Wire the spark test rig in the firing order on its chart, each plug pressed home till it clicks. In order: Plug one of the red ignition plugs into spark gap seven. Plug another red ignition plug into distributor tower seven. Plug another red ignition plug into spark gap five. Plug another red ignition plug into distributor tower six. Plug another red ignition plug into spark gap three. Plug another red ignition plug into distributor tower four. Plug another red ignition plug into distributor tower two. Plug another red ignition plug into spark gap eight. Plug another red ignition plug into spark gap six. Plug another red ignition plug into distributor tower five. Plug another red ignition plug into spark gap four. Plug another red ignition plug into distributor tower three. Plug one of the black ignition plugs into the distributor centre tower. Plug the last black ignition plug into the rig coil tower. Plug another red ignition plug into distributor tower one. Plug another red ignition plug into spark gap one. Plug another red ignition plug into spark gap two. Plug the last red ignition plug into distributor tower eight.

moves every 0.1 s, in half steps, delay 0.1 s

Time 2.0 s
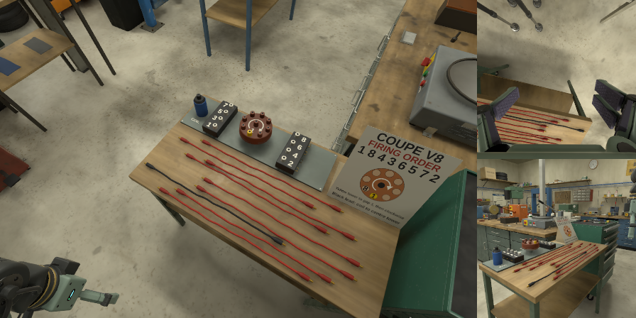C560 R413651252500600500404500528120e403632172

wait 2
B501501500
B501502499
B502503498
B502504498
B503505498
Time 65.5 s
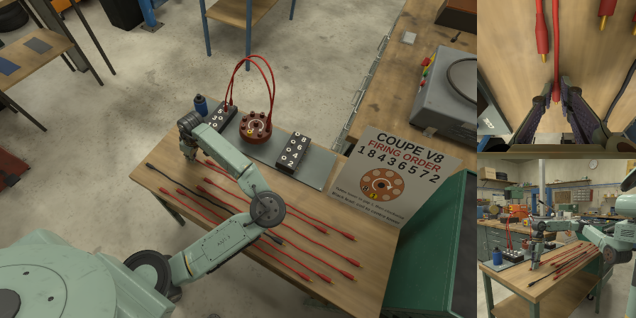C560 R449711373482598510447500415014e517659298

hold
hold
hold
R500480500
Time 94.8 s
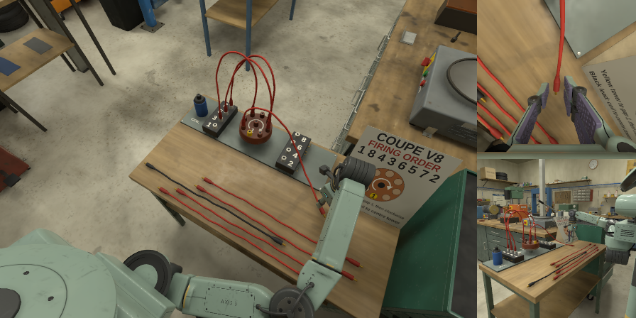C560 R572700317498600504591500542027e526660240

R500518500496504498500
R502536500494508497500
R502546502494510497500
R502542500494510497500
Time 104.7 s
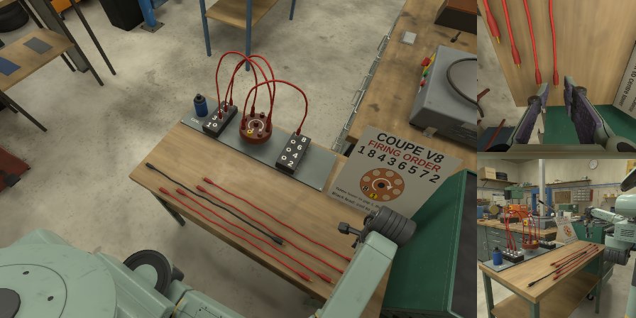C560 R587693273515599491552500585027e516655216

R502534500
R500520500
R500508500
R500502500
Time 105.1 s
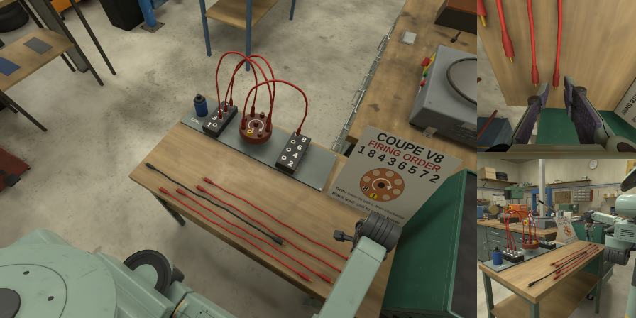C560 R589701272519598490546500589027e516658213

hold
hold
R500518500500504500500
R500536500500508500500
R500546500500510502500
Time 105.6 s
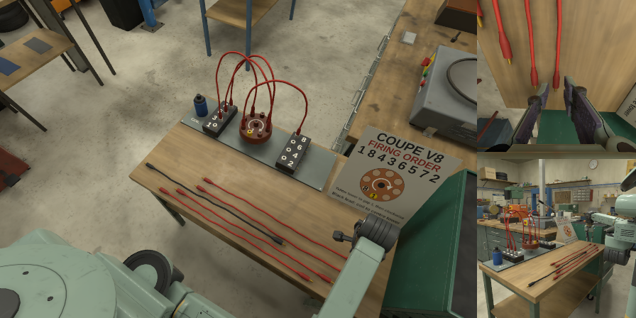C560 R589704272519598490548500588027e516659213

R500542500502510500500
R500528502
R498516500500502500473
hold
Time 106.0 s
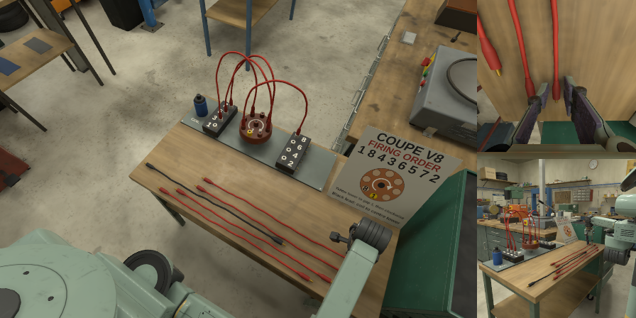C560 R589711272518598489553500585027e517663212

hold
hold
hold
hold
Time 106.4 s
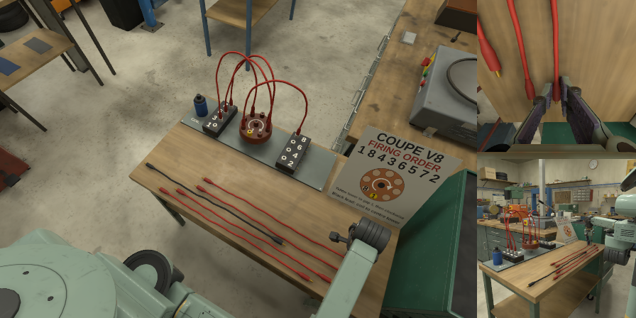C560 R588711272518598489553500585014e517663212

hold
hold
R500480500
R498456502500502502500
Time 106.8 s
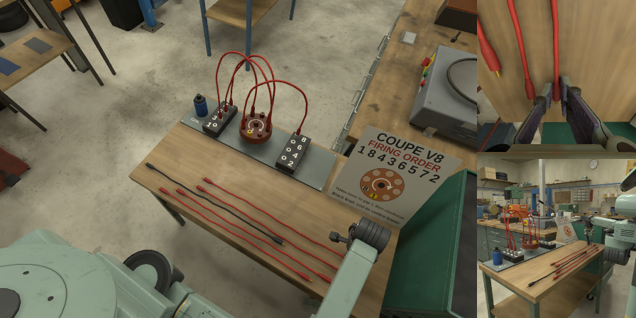C560 R588711272518598489553500585014e517663212

R491428511505510507500
R482416520509520513500
R469424531516532522500
R458446540521542526500
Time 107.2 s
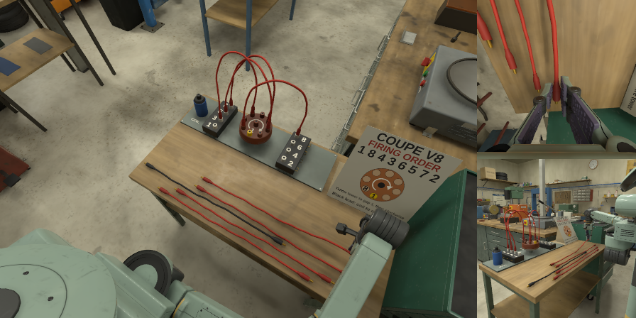C560 R586696275510599493562500579014e517657216

R453460543525548527500
R451468541529550525500
R451474541532548522500
R449476543534548520500
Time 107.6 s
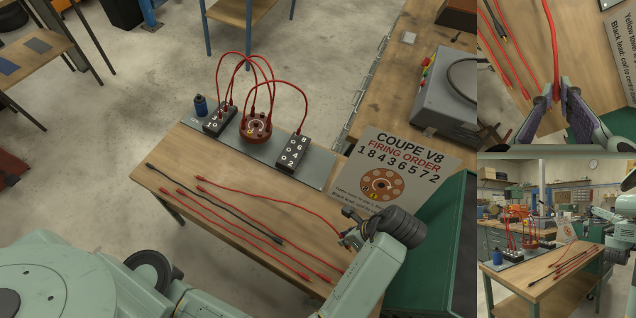C560 R576687284493599513585499552014e518656218

R449476545536546518500
R448478551540548516500
R448480557543546513500
R447482565544544507500
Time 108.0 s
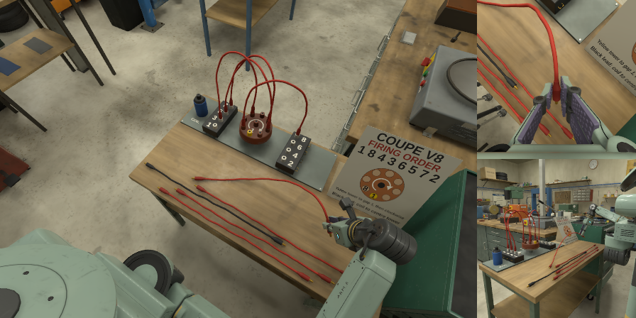C560 R565682295492591541598500520014e515661209

R447484577546542503500
R446486587548540501500
R449490601551534497500
R454494612551528495500
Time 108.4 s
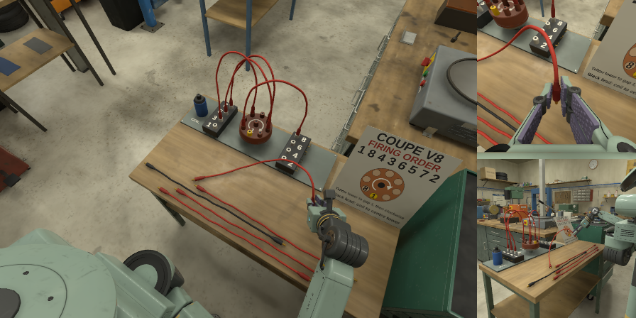C560 R555679312508573568599500489014e509669199

R459498616547522493500
R466500615543516491500
R474504614539512490500
R480506614535508492500
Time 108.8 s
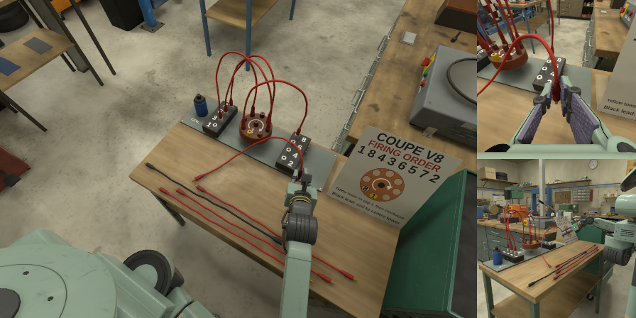C560 R547679337523547585596500473014e510674199

R489506605527506493500
R497508602523504492500
R508510593517502494500
R515514588513498495500
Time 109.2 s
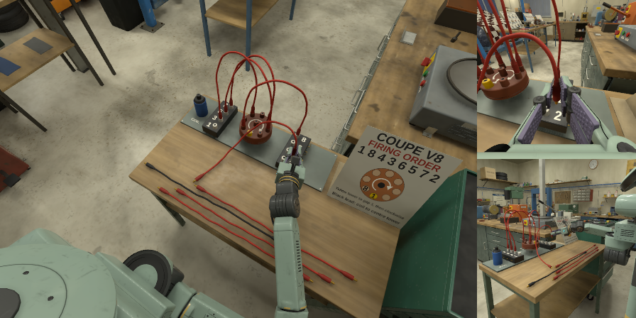C560 R547681359529530591595501470014e520679213

R518514580509498495500
R517516570507498495500e521530567
R514520554506498497500e513528550
R510522539e508528537
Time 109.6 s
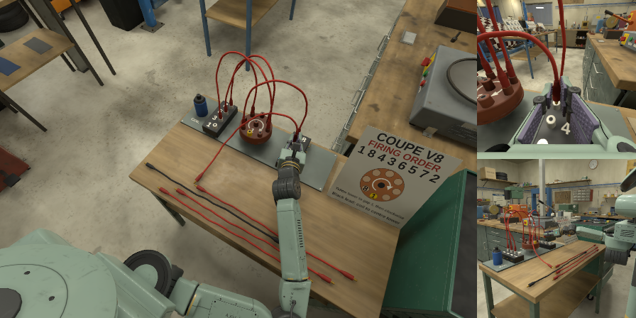C560 R551684375528524593596500471014e526687228

R504516519e502518514
R501510506
R500502500
hold
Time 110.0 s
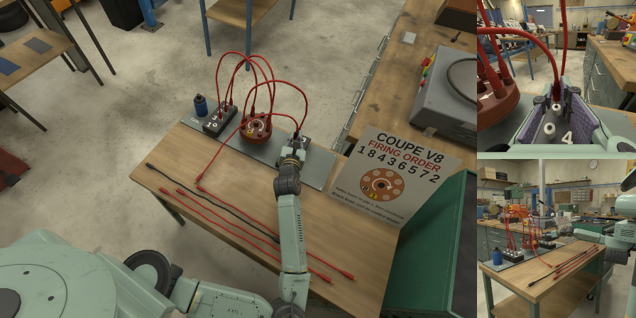C560 R552686378528522593596500472014e527691233

hold
hold
R500506500502500500500
R498512500
R498514500
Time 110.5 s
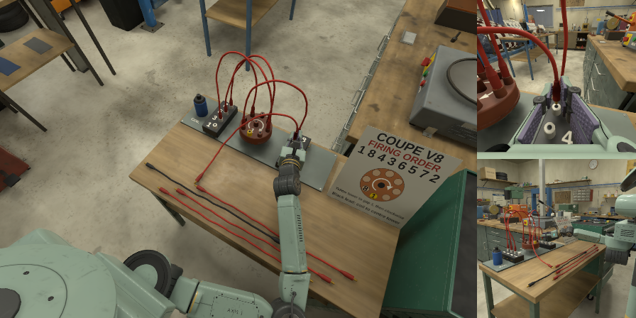C560 R552687378528522594596500472014e527692233

R500512500
R502514500
R502516500
R500520500500500500500
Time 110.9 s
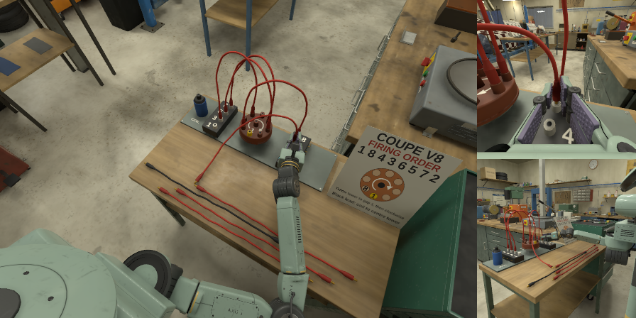C560 R552690378528521594596500472014e527695233

R500524500
R500524500
R500526502
R500520502
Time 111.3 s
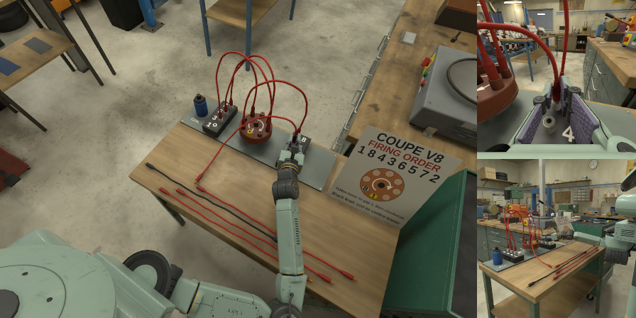C560 R552691378528519594596500472014e526698232

R500506502
R500500502
R500496502
hold
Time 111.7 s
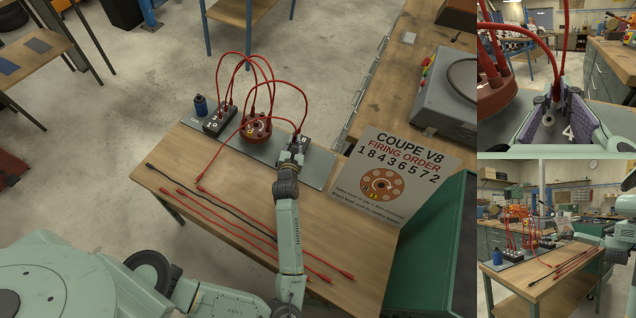C560 R552692378528521594596500472014e526698233

hold
R500496500500500500510
R500496500500500500507
hold
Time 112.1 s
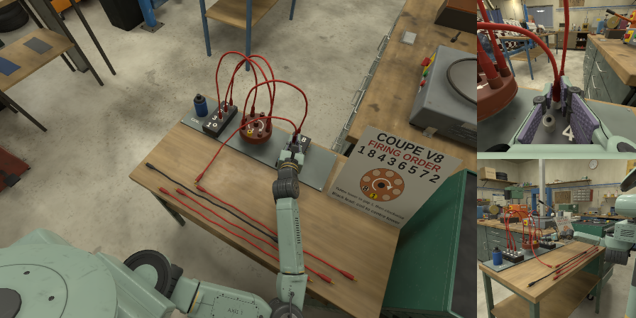C560 R552692378528522594596500472014e527697233

hold
R497500490e498496486
R493494471e493492469
R487490448496500500500e488482446
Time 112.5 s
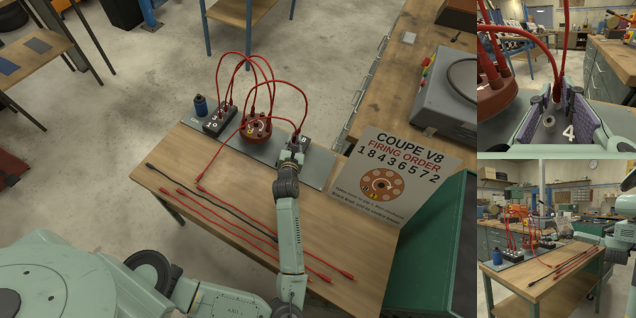C560 R552692378528522594596500472021e526696232

R480488427490502503500e483460434
R474484409483504506500e475432417
R467482392475506507500
R449482396467508510506
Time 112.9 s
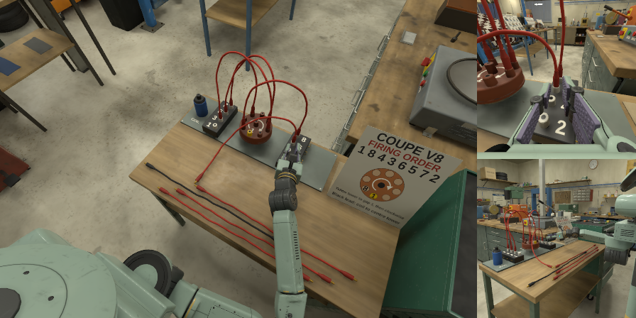C560 R547689363529528591595500470021e522689218

R421484415460512514500e463376452
R397484447456512515500e474364495
R384488479456512515500e489366543
R375490499456512517500e509392581
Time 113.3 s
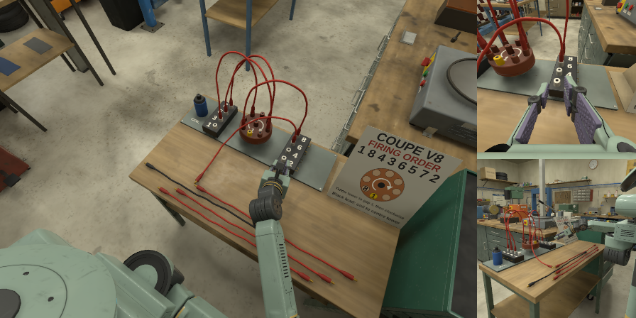C560 R532685346532553578593500462027e515664208

R370494508456512519500e526428613
R372498510455512521500e539466643
R372502512453512523500e544492672
R372506512449510527500e532504689
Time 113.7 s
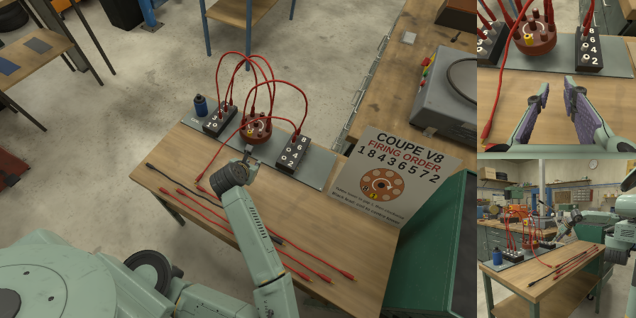C560 R505684347529578555589500454027e520648229

R376512511447510528500e503486673
R376518511446508530500
R382522511448508531500
R392532511451508529500
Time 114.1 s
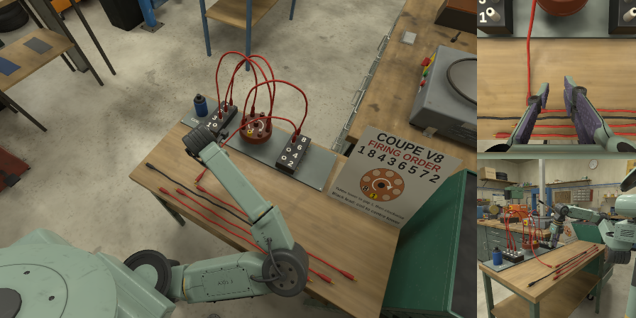C560 R479686350513597521585500447027e522645265

R408548510459506526500
R437554507472504519500
R472548503
R492536501
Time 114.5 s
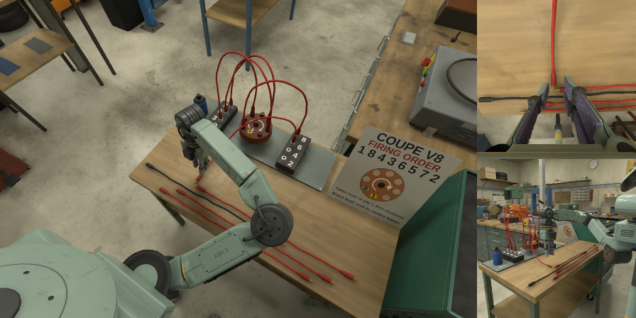C560 R460695352494599491582500443027e518646286

R500522500
R502510500
hold
R500500500
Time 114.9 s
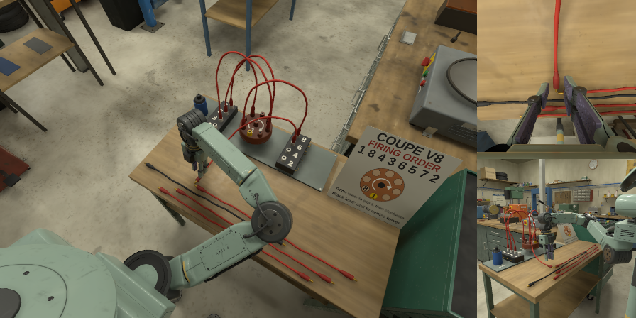C560 R459701352493599490582500443027e518649287

hold
hold
R500520500496500502500
R500540500491498505500
R500548502489498507500
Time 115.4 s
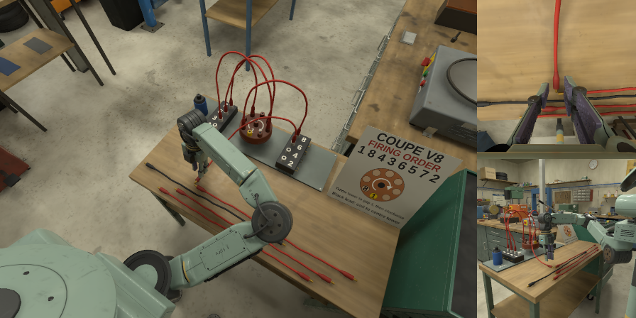C560 R459702352493599489582500443027e518649288

R498544502491500507500
R498530502496500504500
R500516500498500502473
R502506500500500500500
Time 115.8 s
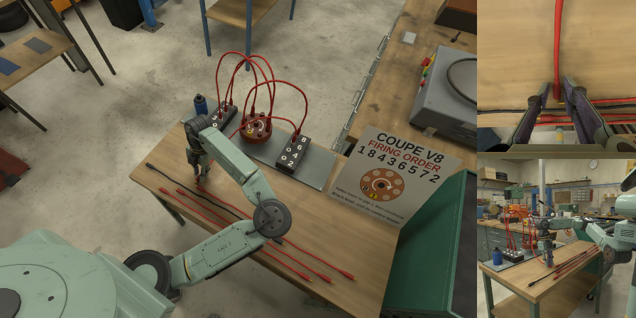C560 R459711353488598483583500444027e520655290

hold
hold
hold
hold
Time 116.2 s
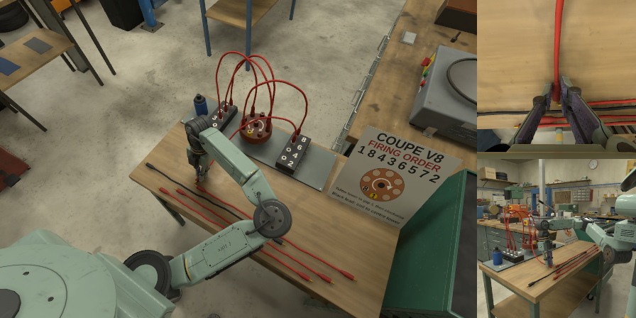C560 R459711353489598483583500444014e520655290

hold
hold
R498482502e500500502
R498458502502500500500
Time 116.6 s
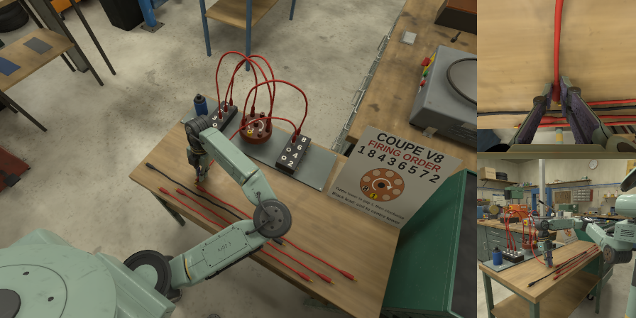C560 R459711353489598483583500444014e520655290

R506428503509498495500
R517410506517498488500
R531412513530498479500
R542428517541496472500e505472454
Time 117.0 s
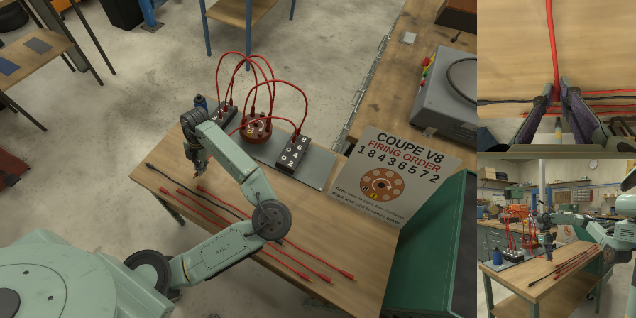C560 R461698353493599489583500444014e518649288

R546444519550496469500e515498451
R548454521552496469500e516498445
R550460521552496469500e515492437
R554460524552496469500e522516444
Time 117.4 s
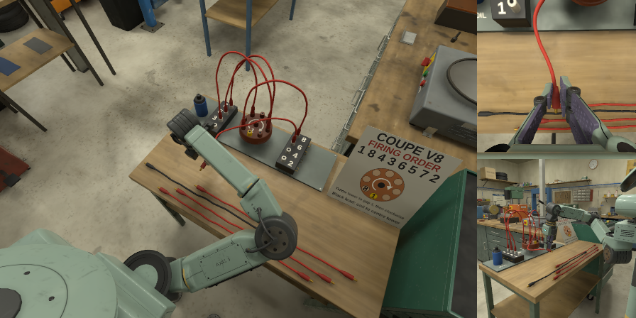C560 R470685357514596523585500447000e520645277

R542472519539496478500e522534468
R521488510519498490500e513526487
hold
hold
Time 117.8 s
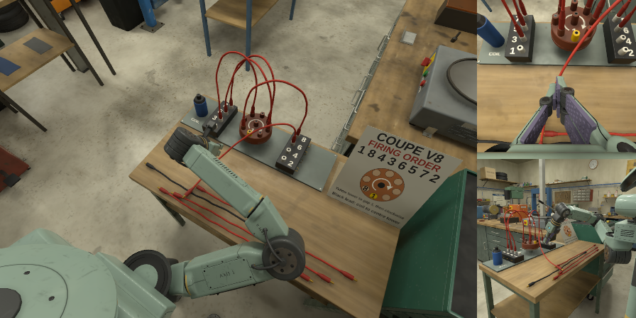C560 R479679361528583548586500449000e523649269

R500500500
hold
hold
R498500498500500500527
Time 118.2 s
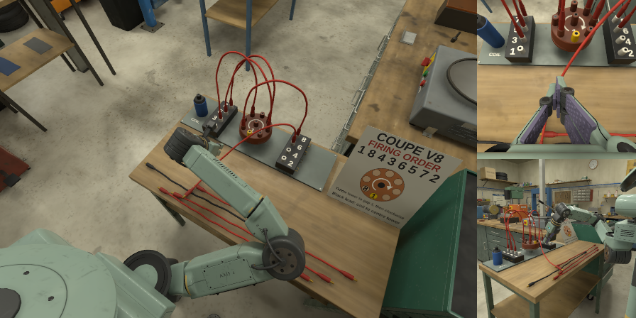C560 R479679361528583548586500449000e523649269

R486500484494500503500
R471500467485502508500
R450500444474502515500
R435502429466504520500
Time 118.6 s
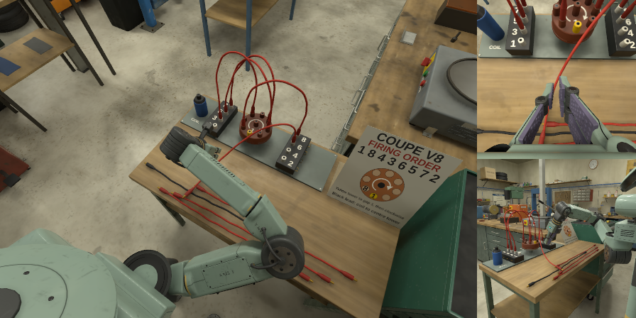C560 R474679356525587542586500448013e523648270

R426510422457508526500
R425518428453512529500
R435532447450518533500
R449544468452522533500e497524546
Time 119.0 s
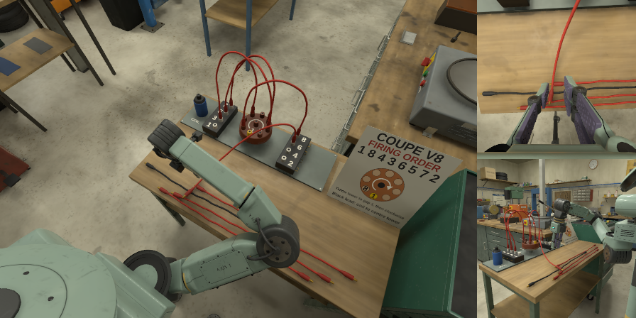C560 R459681341508599512582501442027e520644275

R463564486458522532500e508546539
R474578495467520527500e513556530
R486568499482512516500
R494550499493504505500
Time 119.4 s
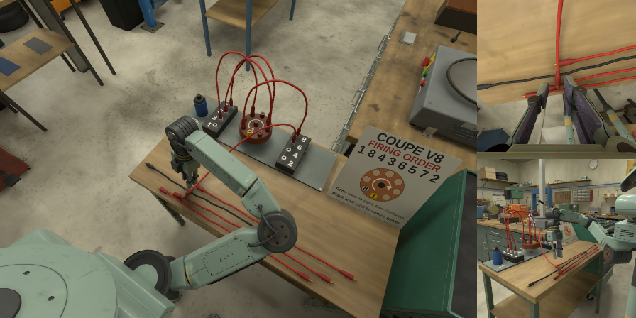C560 R451695338487598486572500431027e521652283

R500530498
R500516500
hold
R500502500
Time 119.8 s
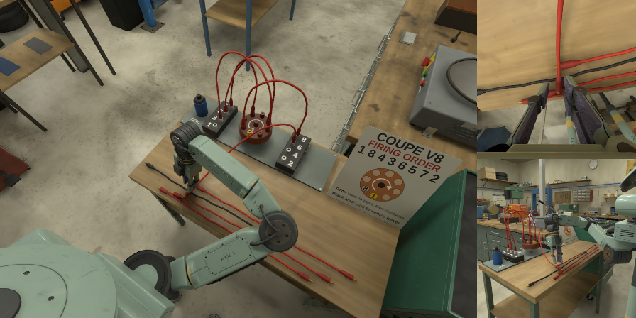C560 R451701338486598485572500430027e522656284

hold
hold
R491490491509496495500
R480480482517492488500
R469480471526486479500
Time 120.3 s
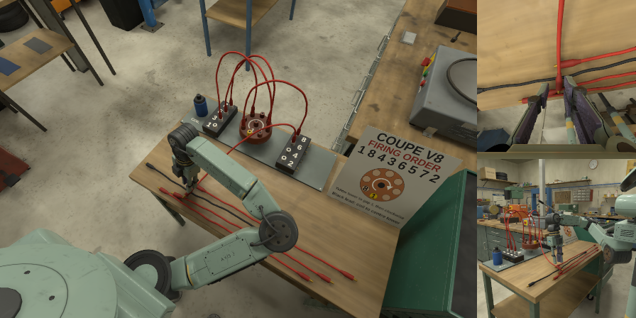C560 R450700337489599488573500432027e522655283

R461488466531482475500
R467498470526484479500e481464504
R478506480518490486500e490492515
R487508489511494493500e500514520
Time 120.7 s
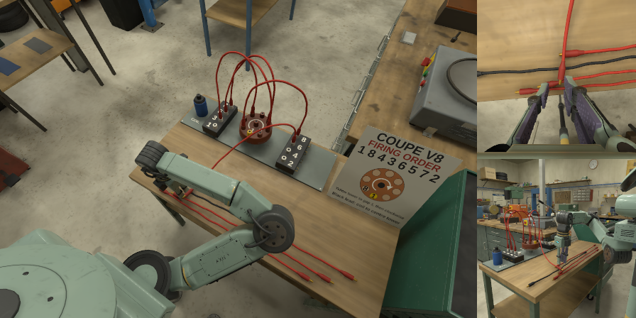C560 R443698331506600508580500440027e518645283

R492504495506496497500e502518518
Re501512510
hold
hold
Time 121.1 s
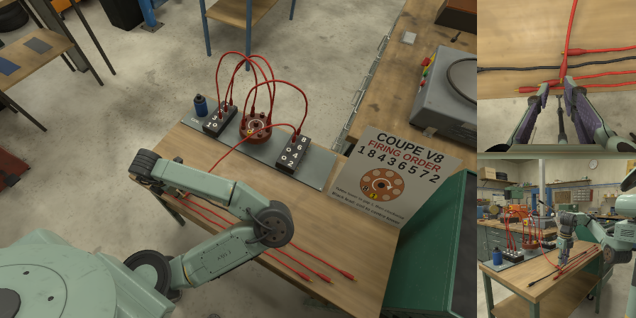C560 R441699330508599512581500442027e518648286

hold
R511508507489506507500
R524516517478512514500
R537524526472516521500
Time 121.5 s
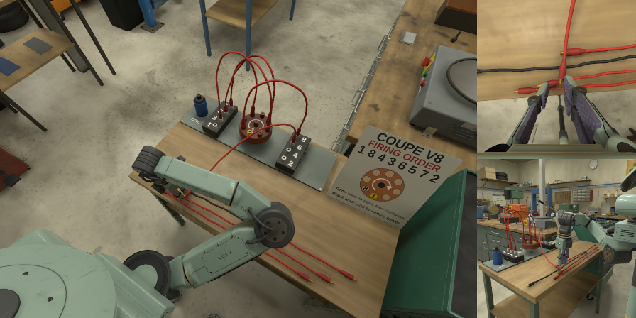C560 R443700331505600506580500440027e519649286

R541530529469518525500
R534538524476514522500
R519540512487508513500
R508530505496504504500
